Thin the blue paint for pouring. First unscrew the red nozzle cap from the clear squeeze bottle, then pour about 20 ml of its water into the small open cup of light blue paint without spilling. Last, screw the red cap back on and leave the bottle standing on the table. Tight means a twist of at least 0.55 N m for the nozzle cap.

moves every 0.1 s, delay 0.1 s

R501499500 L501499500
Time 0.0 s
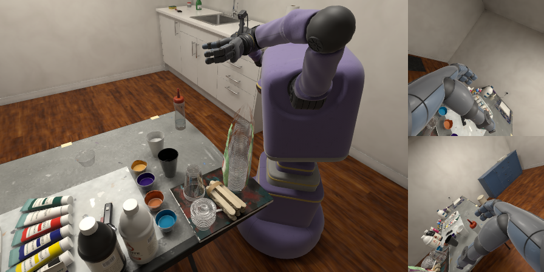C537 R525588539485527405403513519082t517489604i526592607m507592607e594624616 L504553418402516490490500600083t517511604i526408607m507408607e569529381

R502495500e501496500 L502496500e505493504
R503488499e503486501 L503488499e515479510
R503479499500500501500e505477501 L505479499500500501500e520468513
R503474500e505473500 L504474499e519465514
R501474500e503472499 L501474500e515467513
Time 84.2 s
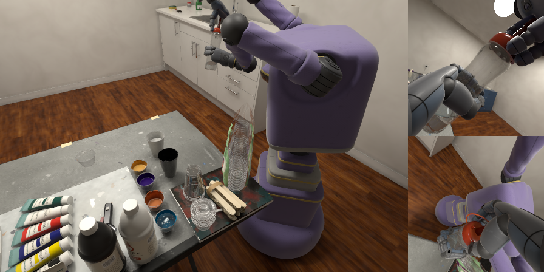C537 R518561523482587455591532526044t509509605i526568607m507568607e563530574 L505586520436524573573547549000t520472601i526461601m507461601e527543447

Rt501489499i500510500m500510500
R501499500t505482499i500524499m500522499
Rt507486500i500521499m500517500
Rt506493501i500509500m500507500
Rt504500501i500499500m500499500
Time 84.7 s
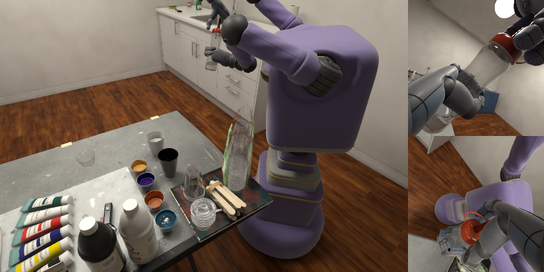C537 R517561523481587454592533524082t513492604i526590606m507590606e564530575 L505586520434524571572548551000t519472601i526461601m507461601e527544449

Rt503502501
hold
hold
hold
hold
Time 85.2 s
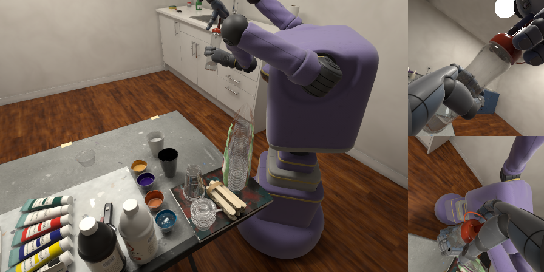C537 R517561523481587454592532523078t516493605i526587606m507587606e564530575 L505586520434524571571548551000t519472601i526461601m507461601e527544449

R502498500
R502496501
R503492502
R503488504
R505483507
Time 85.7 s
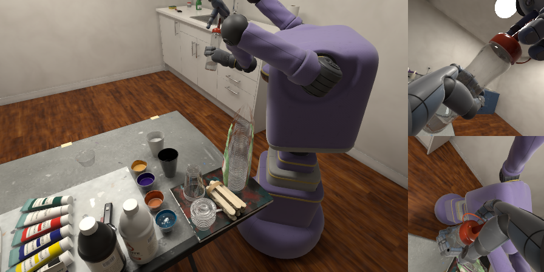C537 R518559524481587454592533523078t516493605i526587606m507587606e564529575 L505586520434524571571548551000t519472601i526461601m507461601e527544449

R506479510
R506477511e506492498 Lt505462479i500522484m500511496
R506479510e511484493
R506481509e517475485
R505484507501499500500e519471476
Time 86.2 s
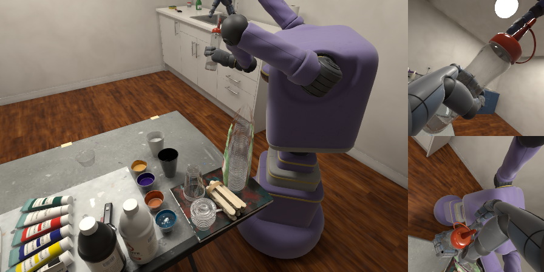C537 R520549530481587454592532523078t516493605i526587606m507587606e568524574 L505586520434524571571548551000t520472601i526461602m507461602e527544449

R504487505e518473469 Li500523482m500511494
R503489504500500501500e514481473
R502493503e506492486
Re499500496
hold
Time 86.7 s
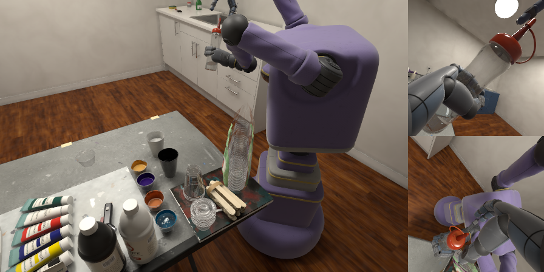C537 R521543532481587454591533524078t516493605i526587606m507587606e577512563 L505586520434524571571548551000t520472601i526461601m507461601e527544449

hold
hold
hold
R502499500
R502500500
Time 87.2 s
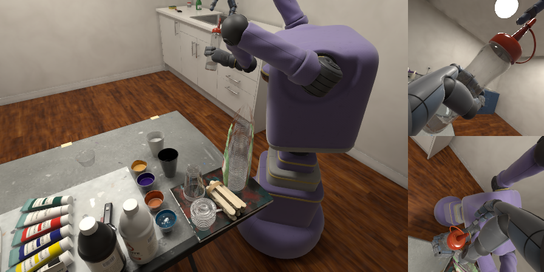C537 R521544532481587454591533524078t516493605i526587606m507587606e577512563 L505586520434524571571548551000t520472601i526461601m507461601e527544449

hold
hold
hold
L497501498502499500500
L491504497503497500500
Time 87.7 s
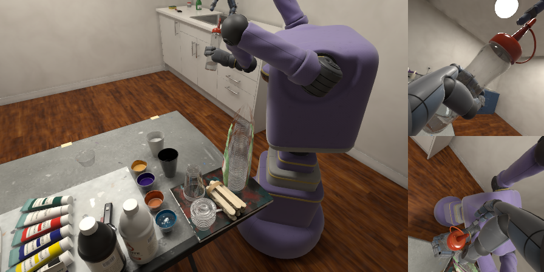C537 R521544533481587454591533524078t516493605i526587606m507587606e578512563 L505586520434523571571548551000t520472601i526461601m507461601e527544449

L483509497505494499500e496512503
L477513496508492499500e495517505
L469517494510489499500e493525504
L464521492511487499500e493531506
L465524491512487498500
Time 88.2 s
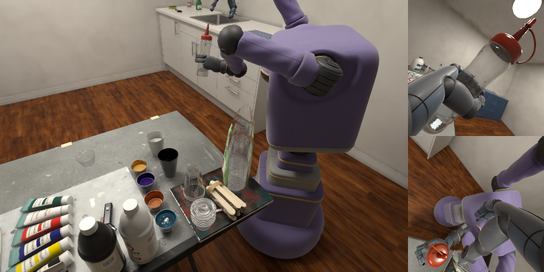C537 R521544533481587454591533524078t516493605i526587606m507587606e578512563 L492593518424515563563538568000t520472601i526461601m507461601e525552450

L469527490511487498500
L475532487510488499500
L480535485508489500500
L484538484507490500500
L487541483506491499500
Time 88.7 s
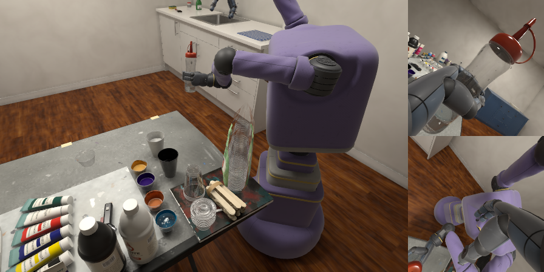C537 R521544533481587454591533524078t516493605i526587606m507587606e578512563 L476611511411506546546523586000t520472601i526462601m507461601e523571453

L489542483506492499500
L489542482506492500500
L489542482506491500500
L490541483506491499500
L491539485505492499500
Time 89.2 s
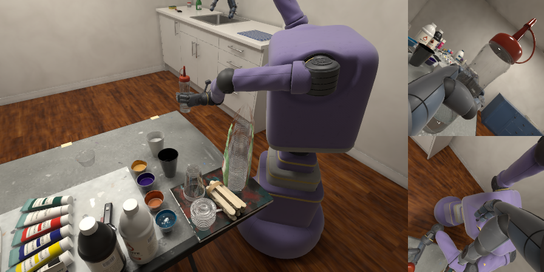C537 R521544533481587454591533524078t516493605i526587606m507587606e578512563 L469635501405501531531512594000t520472601i526462601m507461601e526591455

L493536487504494499500
L495531491503496500500
L497527494502497500500t503462478i500522483m500510495
L500521497
L501516498
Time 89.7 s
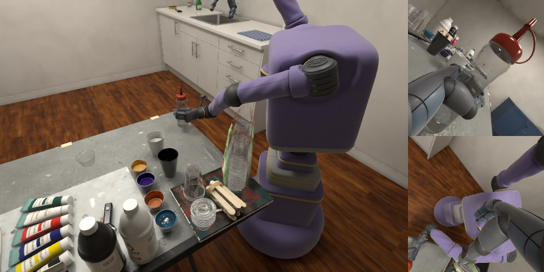C537 R521544533481587454591533524078t516493605i526587606m507587606e578512563 L465653496402500522522506597000t520472601i526461601m507461601e535608460

L501510499
L501506499
L502505499
L502506499
hold
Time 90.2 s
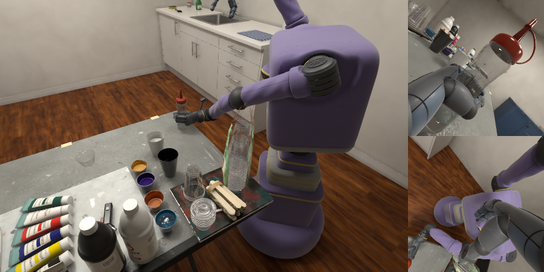C537 R522544533481587454591533524078t516493605i526587606m507587606e577512563 L465657496402500522522507597000t520472601i526462601m507461601e540614463

hold
L502504498t502470486i500518488m500508496
L502503498t500489497i500506497m500503499
L502501498t500501500i500499500m500499500
R501498499 L502500499t500502500i500497500m500497500
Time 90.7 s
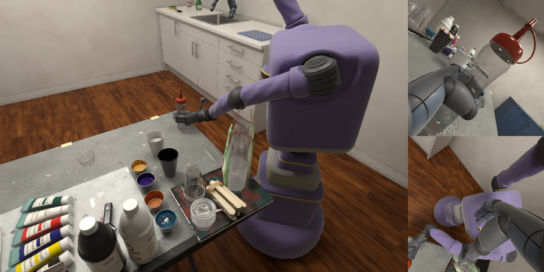C537 R521544533481587454591533524078t516493605i526587606m507587606e577512563 L465657496402501522522506597000t520475601i526460602m507460602e539613463

L502499499t499501500i500496500m500496500
Lt497514503i500475503m500476503
Lt496530503i500457502m500457502
Lt496536498i500443496m500450499
Lt498528494i500467498m500469499
